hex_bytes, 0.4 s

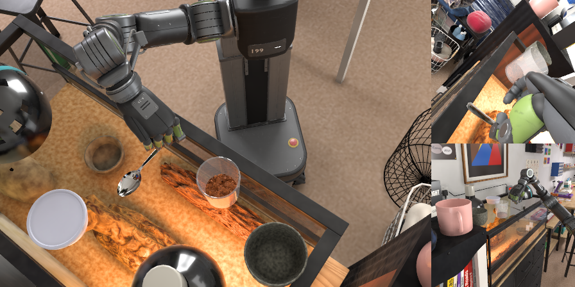R -176 800 365, -9 99 -5, 76 4 -65, 10, tips 19 32 95, 21 67 96, 6 50 70, -12 46 63, -26 44 57. Camera 2149, -8 92 39, 100 9 0

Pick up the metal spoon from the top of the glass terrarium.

7667FA80B7997E2749CA5800800800800800800800800800800800800800800800
